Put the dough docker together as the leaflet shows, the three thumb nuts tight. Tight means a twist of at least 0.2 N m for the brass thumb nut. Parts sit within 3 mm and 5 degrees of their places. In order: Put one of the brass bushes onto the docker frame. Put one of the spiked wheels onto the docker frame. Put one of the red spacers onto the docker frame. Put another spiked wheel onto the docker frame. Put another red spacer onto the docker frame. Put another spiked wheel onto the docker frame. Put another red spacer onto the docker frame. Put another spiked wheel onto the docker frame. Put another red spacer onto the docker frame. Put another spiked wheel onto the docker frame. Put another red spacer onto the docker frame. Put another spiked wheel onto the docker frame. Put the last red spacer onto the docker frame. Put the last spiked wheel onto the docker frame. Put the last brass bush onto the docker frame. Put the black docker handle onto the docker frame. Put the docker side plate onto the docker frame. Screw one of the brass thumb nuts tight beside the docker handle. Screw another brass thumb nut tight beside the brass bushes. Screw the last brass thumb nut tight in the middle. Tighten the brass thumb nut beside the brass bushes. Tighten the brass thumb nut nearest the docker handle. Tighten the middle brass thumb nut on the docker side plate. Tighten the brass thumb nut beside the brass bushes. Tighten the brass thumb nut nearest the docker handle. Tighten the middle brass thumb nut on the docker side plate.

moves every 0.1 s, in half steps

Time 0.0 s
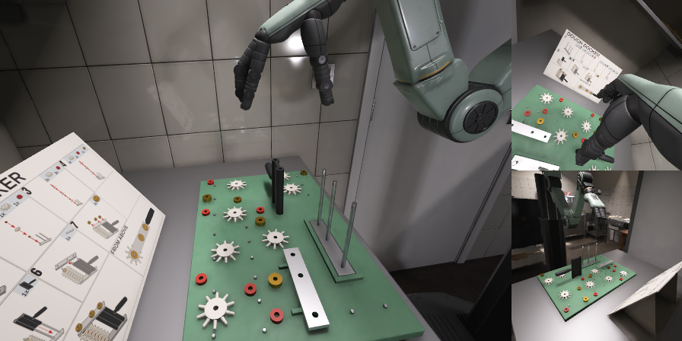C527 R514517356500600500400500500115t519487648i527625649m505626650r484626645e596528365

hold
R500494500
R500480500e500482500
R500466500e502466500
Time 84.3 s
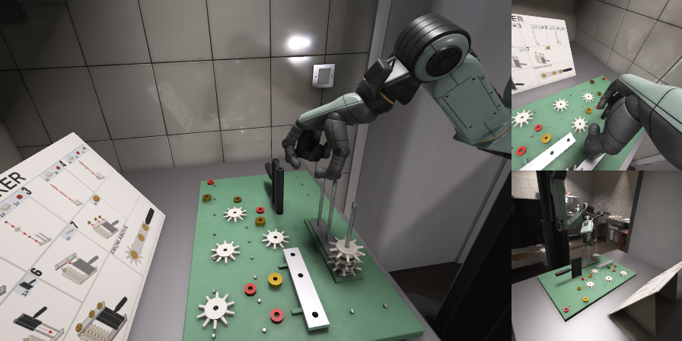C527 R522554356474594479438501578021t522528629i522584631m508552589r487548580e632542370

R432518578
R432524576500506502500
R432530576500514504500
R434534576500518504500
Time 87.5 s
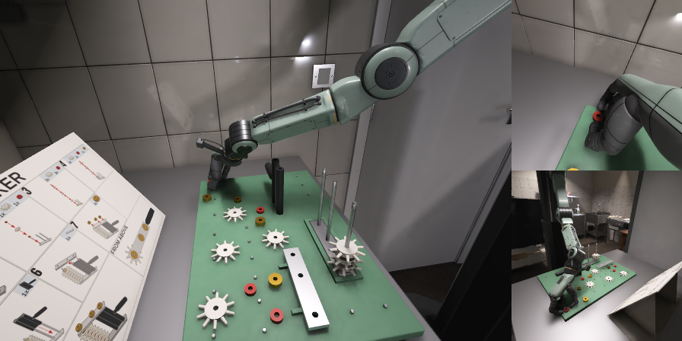C527 R460599427458591495488500599015t522531628i523580630m508552589r487549580e567511385

Rt500502500i500498500m500500499r500500499
Rt501505499i501495498m500500496r500500496
Rt500506498i501495498
Rt500500501i500500501m500500502r500499502
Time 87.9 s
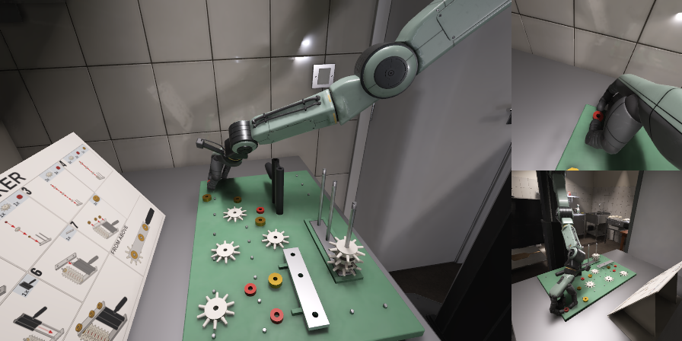C527 R460599426458591495488500599010t523535628i524576629m508552586r487549576e567511385

R500498500t499501501i500498502
R500494500t499502501i500497501
Rt500504500i501495500
R500498500t500504500i501495500
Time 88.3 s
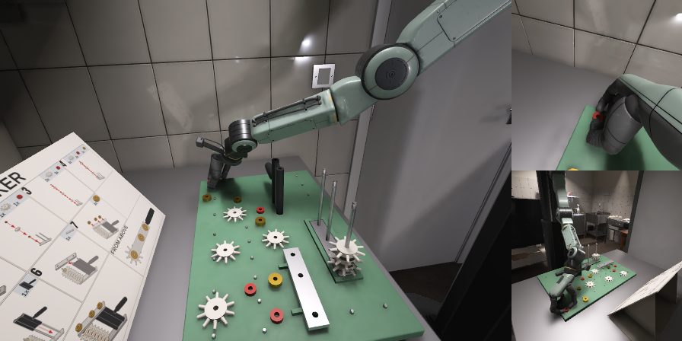C527 R459598427458591495488500599007t522537629i524573631m508552589r487548580e567512385

Rt500500499i500499499r500500499
Rt500502499i500498498m500500497r500500497
Rm500500496r500500496
Rt501504499i501497499r500500496
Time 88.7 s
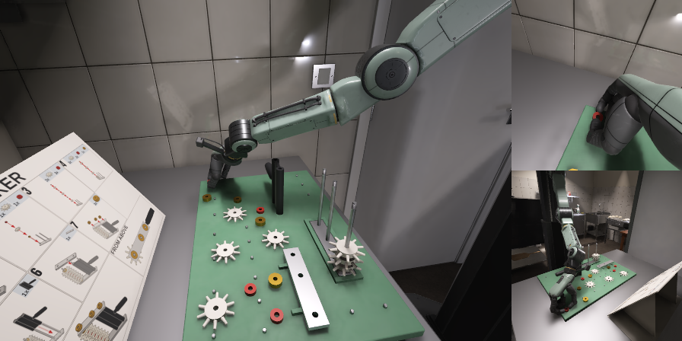C527 R459598427458591495488500599006t522537629i524573630m508552586r487548577e567512385

Rm500500496r500500496
Ri500496499m500500496r500500497
Rt500503499m500500496r500500497
Rm500500496r500501497
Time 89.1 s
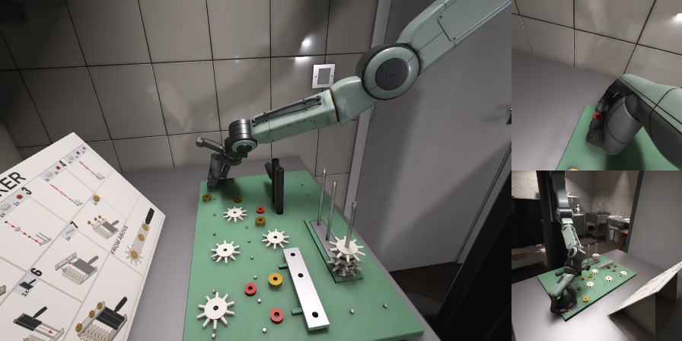C527 R459598427458591495488500599006t522537629i524573631m508552582r487548572e567512385

R500500500
Rm500501497r500501498
hold
R500498500r500502499
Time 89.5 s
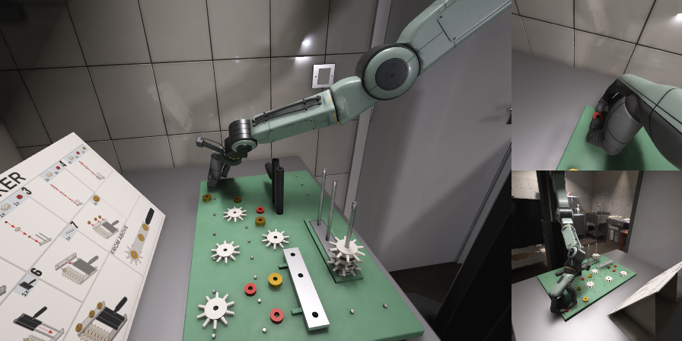C527 R459598427458591495488500599006t522537629i524573631m508553578r487549570e568512385

R500486500
R502470498
R510462490500498500500
R518460482500496500500i500498499m500500502r500499501
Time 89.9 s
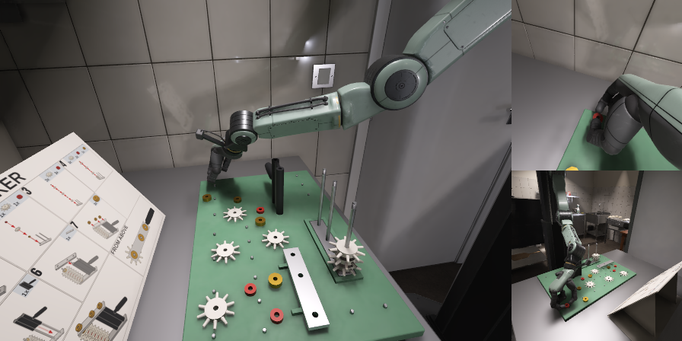C527 R461592425458591495487500599006t522538629i524572631m508553578r487551570e573517384

R524462476500496500500m500500503r500499502
R526462472500494500500r500499502
R534462462500492500500t500503499i500497499
R542462454500492500500t500504499
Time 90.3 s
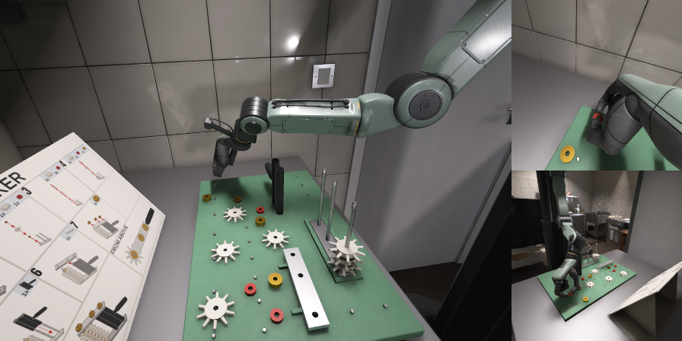C527 R468583418458591493483500599006t522538629i524572631m508553581r487550572e584526381

R550462448500490500500i501496498m500500499r500501499
R556460440498488500500m500500498r500501498
R560460434498486500500t501504498
R564458430500484500500m500500498
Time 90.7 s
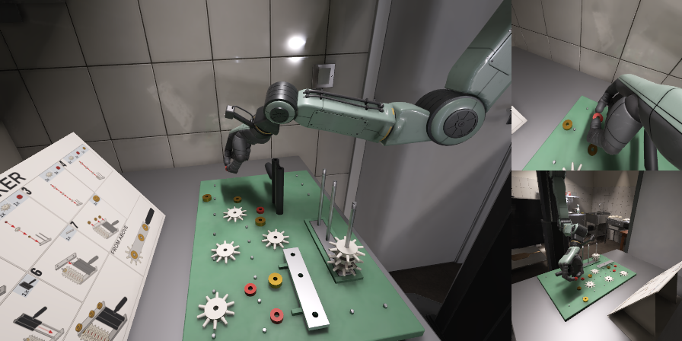C527 R479575407459591490475500597006t522538629i524572631m508553579r487551570e599534376

R566458428500484500500
R568456428500484498500
R568456428500482498500
R568458426498482500500
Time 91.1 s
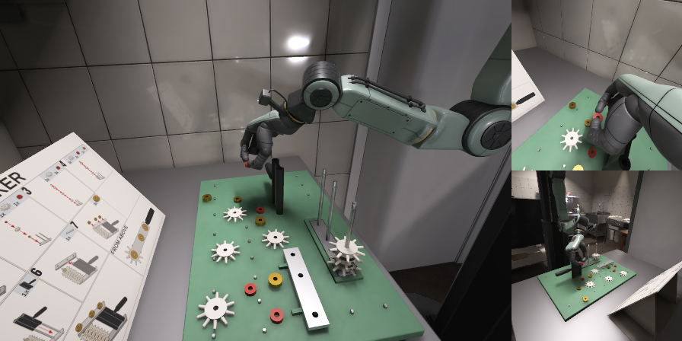C527 R496564389461591485462499593006t522538629i524572631m508553578r487551570e614539372

R568458426498482500500
R568460426498482498500
R568462426498482498500
R570466424500484498500
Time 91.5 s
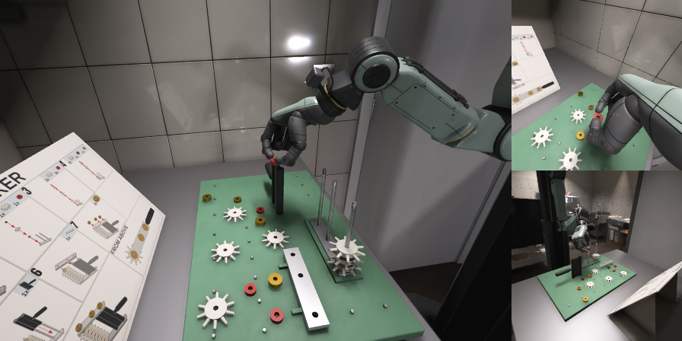C527 R511555373463591479451500587006t522538629i524572631m508553578r487551570e627542370

R572472422500484498500
R572480422498484500500
R572486422498484500500
R572492420498484498500
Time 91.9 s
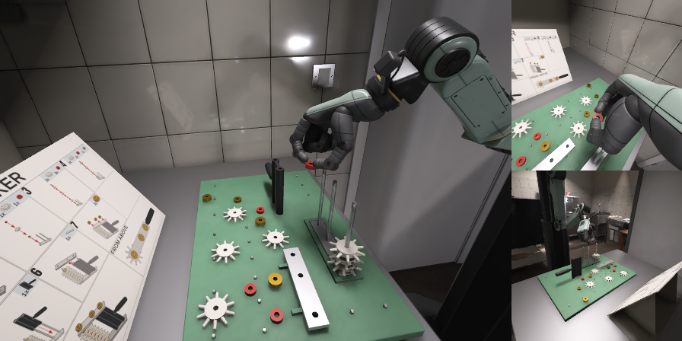C527 R526551358465590476442499582006t522538629i524572631m508553578r487551570e639542372

R568500424498486498500
R560508434498488498500
R548514446500490498500
R530518466
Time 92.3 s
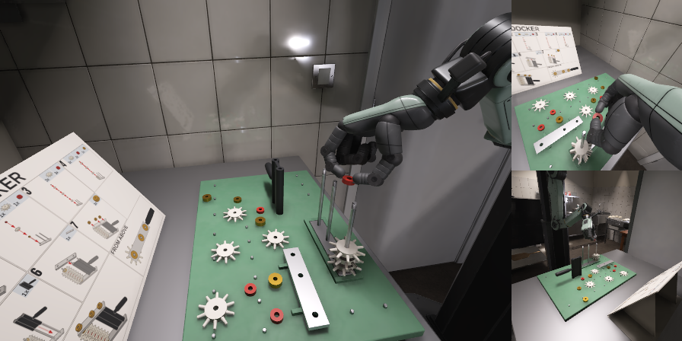C527 R540552342468591473435499576006t522538629i524572631m508553578r487551570e647542376

R514518482498496500500
R506512492i500497499r500500499
R502506496t500503499i500498500m500500501r500500501
R500504498m500500502r500499502
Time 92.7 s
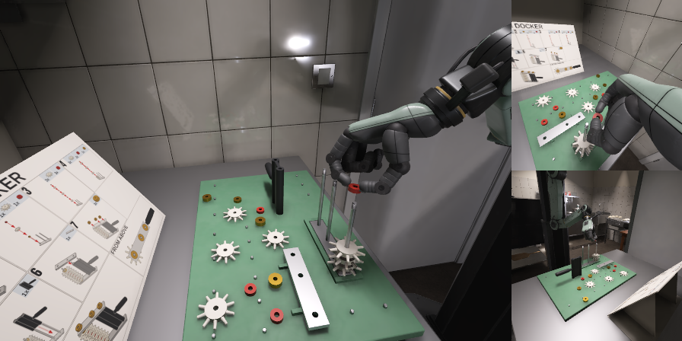C527 R542555341468591472434500575005t522538629i524572631m508553578r487551570e649542378

Rm500500503
Rr500499502
hold
R500500498500500498500
R498500492500502496500
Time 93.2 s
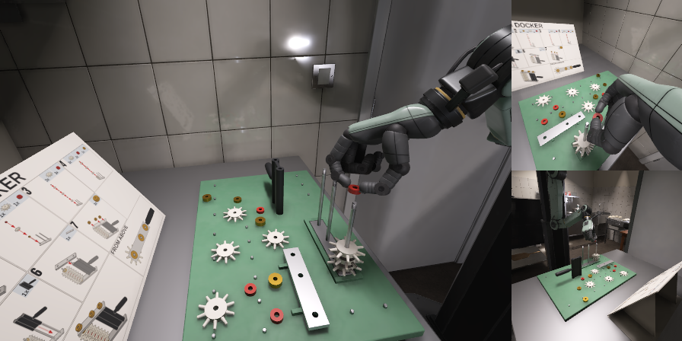C527 R542555341468591472434500575005t522538629i524572631m508553581r487550572e648542378

R496502484502504494500
R494504480504506492500
R492504480502506492500
R494504484502504494500
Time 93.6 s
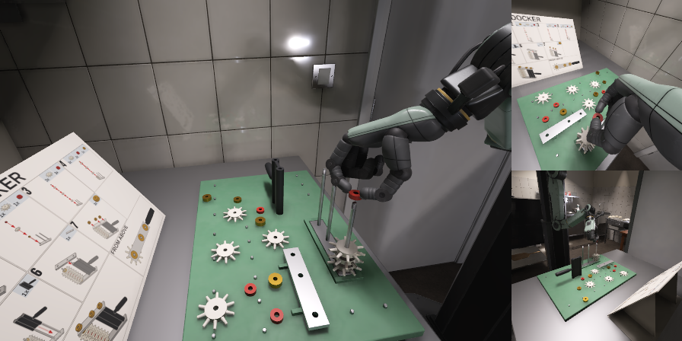C527 R541555337472592475437502577005t522538629i524572631m508553581r487550572e642542374

R498502490502502496500
R500504496500502498500
R500508500
R500512500
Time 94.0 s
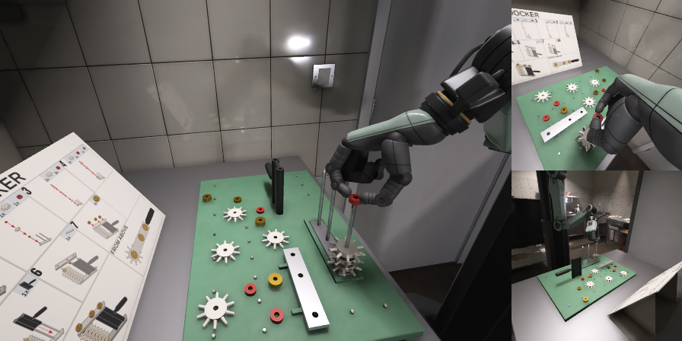C527 R540557336473593476439503579005t522538629i524572631m508553581r487550572e640542373

R500510500
R500506500
hold
hold
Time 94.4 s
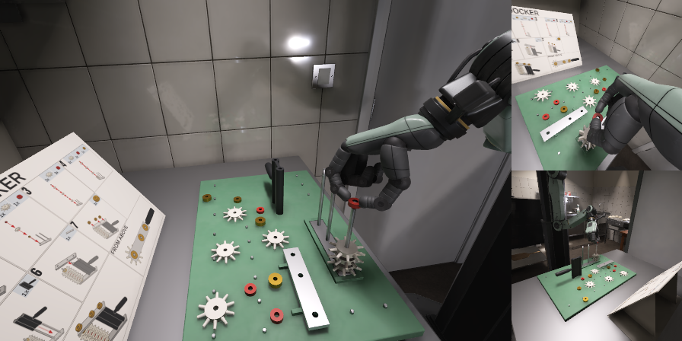C527 R540558335473593476438503579005t522538629i524572631m508553581r487550572e641542373

R500516500
R500530500
R500522500
R500508500
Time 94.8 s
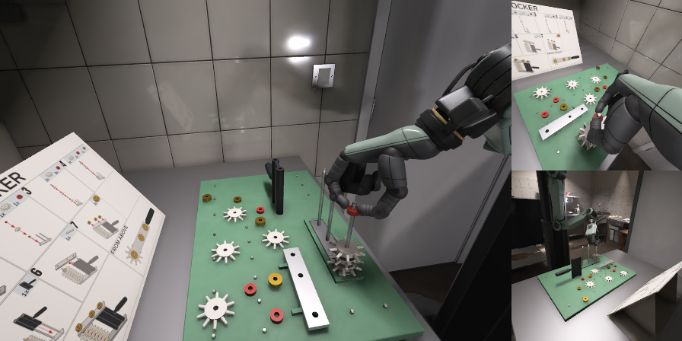C527 R540562336473593476438503579005t522538629i524572631m508553581r487550572e642542374

hold
Ri500497498m500499501
R500504500
R500532500
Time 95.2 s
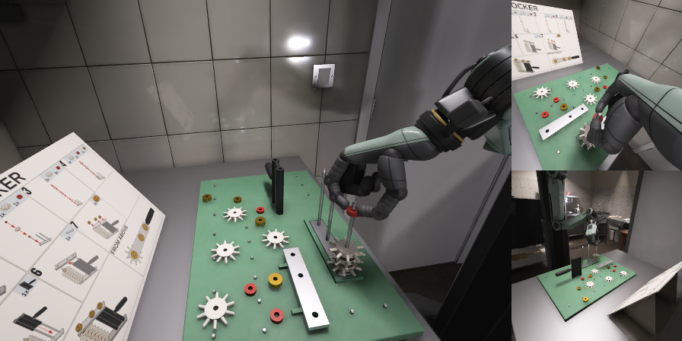C527 R540563335473593476438503579005t522538629i524572631m508552582r487550572e643542374

R500560500
R500572500
R502570500
R502556500
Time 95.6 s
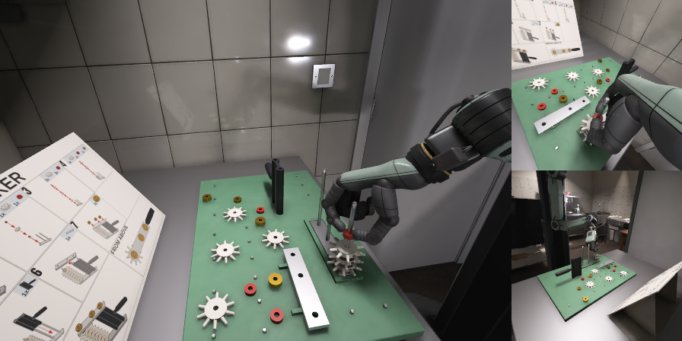C527 R540576335474593476439503579005t522538629i524572631m508552582r487550572e646542377

R500538500
R500518500t501504498i501496498m500501499r500500499
Rt501503499i501497499
Rr500501500
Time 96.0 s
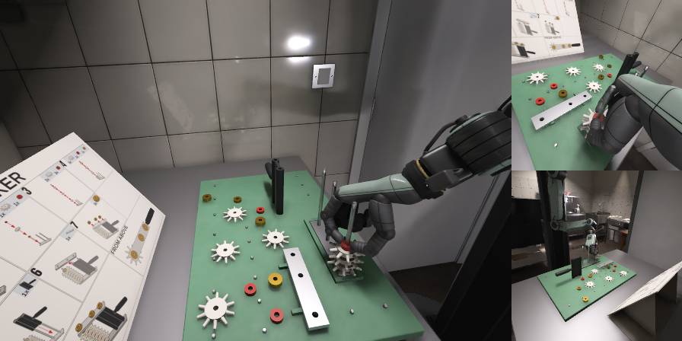C527 R540583335473593476439503579005t522538629i524572631m508553581r487550572e647542377

R500500500m500500501r500500501
Rt500502499i500498499
Rt500501500i500499500m500499500r500499500
R500498500t500499500i500501500m500500499r500500499
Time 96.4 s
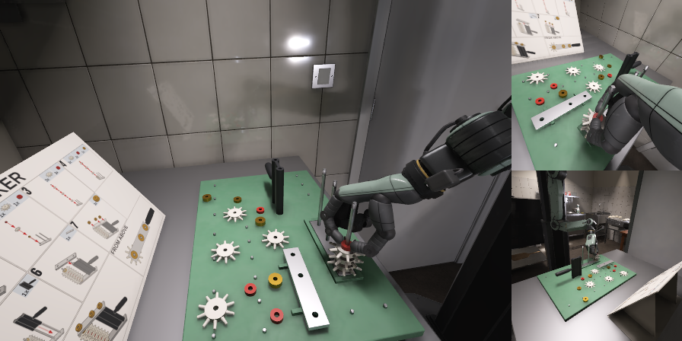C527 R540583335473593476439503579005t523538629i524572631m508553582r487549573e647542377

R500496500
R500492500t500498500i500502500
R500474500t500496500i499505500m500500504r500499503
R500452500t500493501i499508500m500499506r500499505
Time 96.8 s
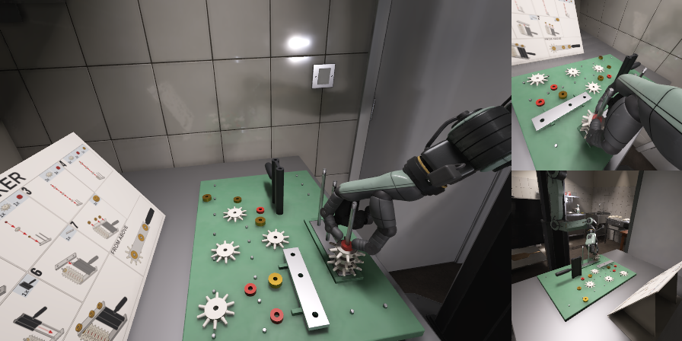C527 R540580335473593476439503579009t522536629i524575631m508553582r487549572e647542377

R500426500t500491500i499510499m500500506r500499506
R500408500t500490500i499510499m500500504r500500504
R498408500m500500503r500500503
R496422500t500497500i499504500
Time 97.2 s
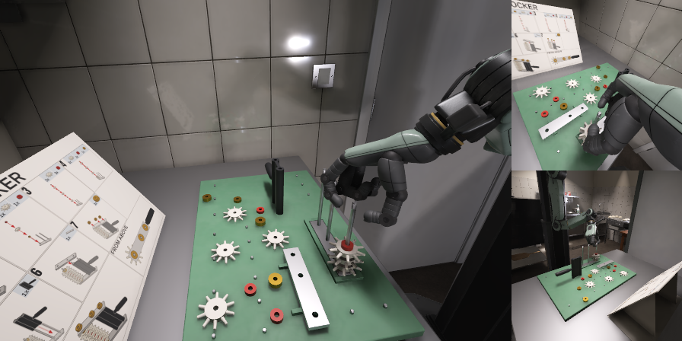C527 R540562336473593475438503579025t522525629i523586630m508552589r487548579e642542374

R480448504
R462478508502502498500
R440508514504504496500
R422530516504506496500
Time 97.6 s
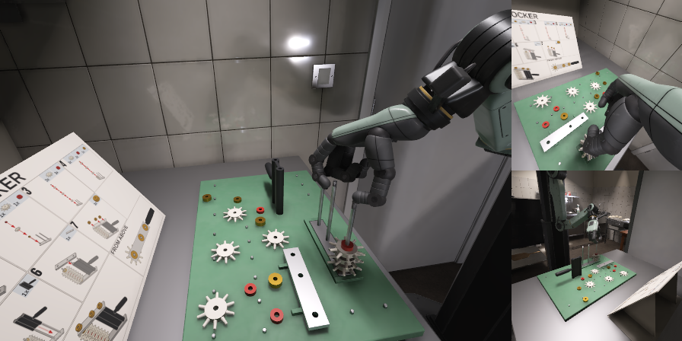C527 R535555337474594477439503579026t522524629i522588630m508552589r487548579e634542369

R412544517504508496500
R410552519504510496500
R412554521506510496500
R414556519506510496500
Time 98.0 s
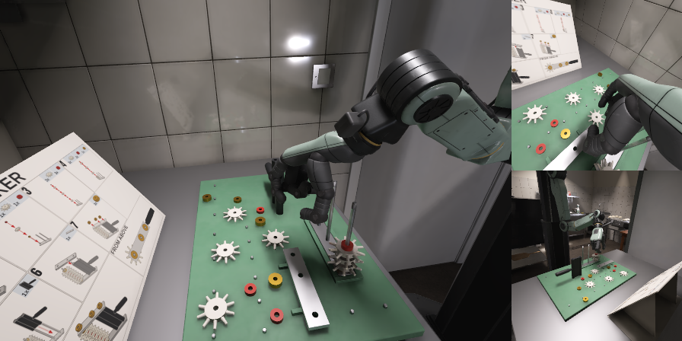C527 R513567342477596482445503583026t522524629i522588630m508552589r487548579e621540363

R412556519506510496500
R412556519506510496500
R416556517504508498500
R422554518504508498500
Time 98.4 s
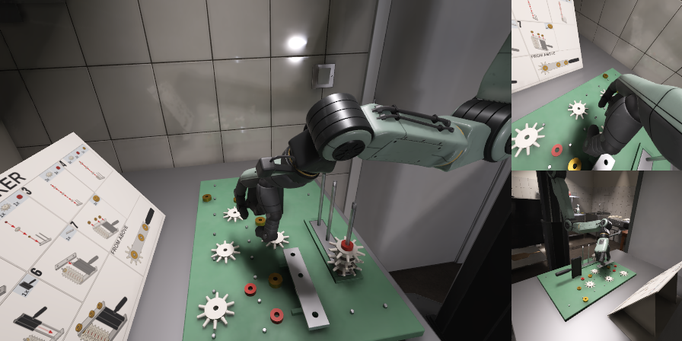C527 R494579346480597487451502587027t522524629i522588630m508552589r487548579e605535359

R432552516504506498500
R442550514504506498500
R462546508
R480538504502502500500
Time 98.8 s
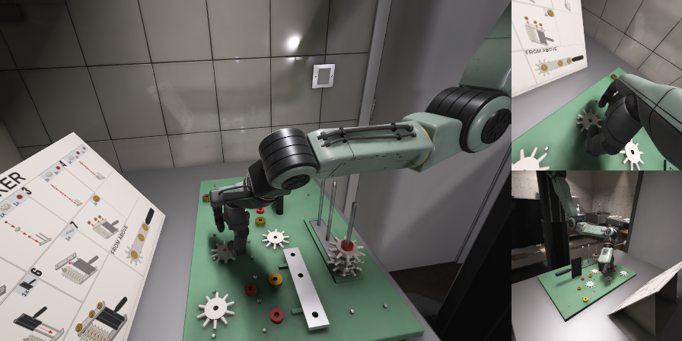C527 R482590349482598490454501589027t522524629i522588630m508552589r487548579e592529356

R494524502
R500508500
hold
hold
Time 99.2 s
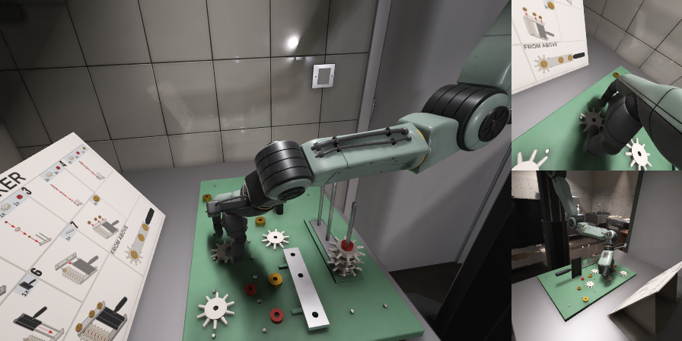C527 R481593349482598491455500589027t522524629i522588630m508552589r487548579e590529356

R500508498500502500500t500502499i500499500
R500518498
R500518500t500504499i500496499m500500497r500500498
R502514500t500501500i500499500m499500500r500500501
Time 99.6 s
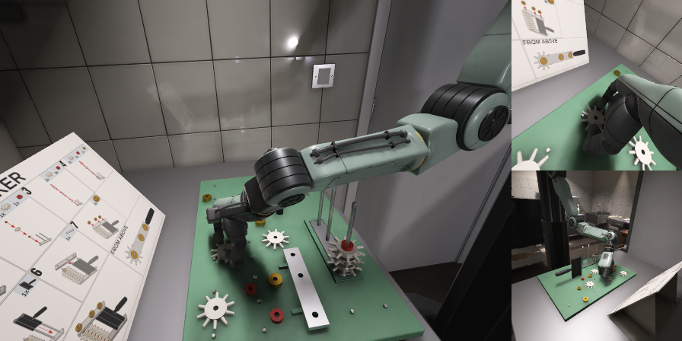C527 R481595349482598491456500590024t522526628i522587630m508552589r487548579e590528355

R500510500t500502500i500498500m500500499r500500499
R500508500t500499501i500501501m500500502r500500501
Rt500499500
Rt500499500i500501500
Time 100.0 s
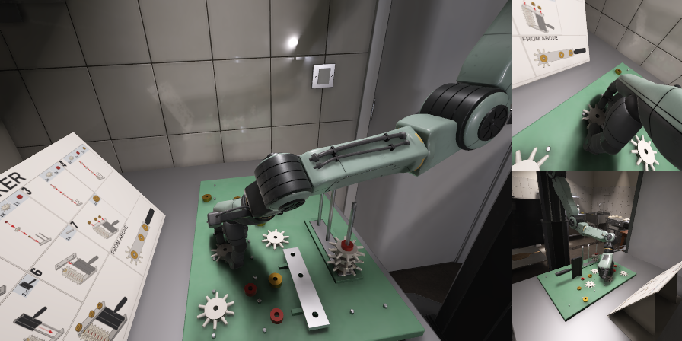C527 R481597349482598491456500590023t522527629i522586630m508552589r487548579e589528355

hold
hold
Rt500503500i500496500
Rt500505500i500495500
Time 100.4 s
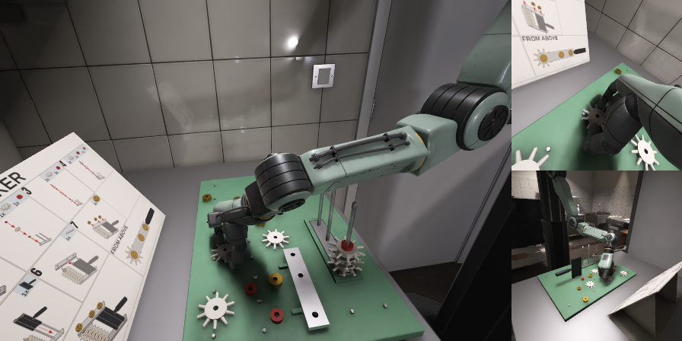C527 R481597349482598491456500590023t522527629i522586630m508552590r487548579e589528355

hold
Ri501495500
Ri501495500
Rt500497500i500500501
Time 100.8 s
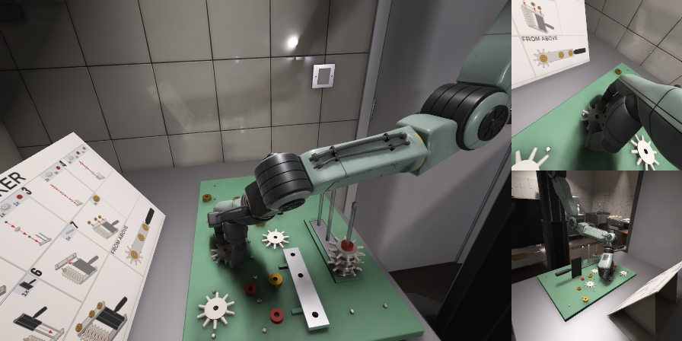C527 R481597349482598491456500590016t522531629i523580631m508552590r487548579e589528355

Rt500500499i500499499m500500499r500500499
Rt500502499i500497498m500500496r500500497
Rt500504499i500495498r500500496
Ri501496499m500500496
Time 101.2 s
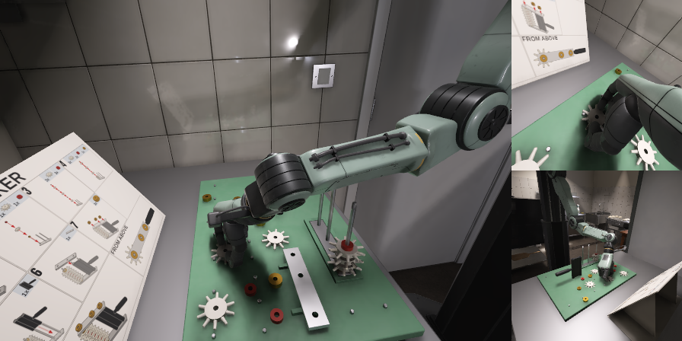C527 R481597349482598491456500590016t522531628i523580630m508552587r487548577e589528355

Ri501495499m500500496r500500497
Rm500500496r500500497
Rm500500496r500500497
Rm500500496r500501497
